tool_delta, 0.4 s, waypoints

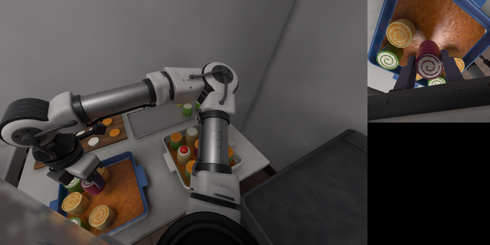R -251 394 170, 0 100 0, 95 0 -31, 41. Base. Head 22 45. Camera 509, 0 71 71, 100 0 0

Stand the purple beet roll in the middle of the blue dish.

R492498503500499500498
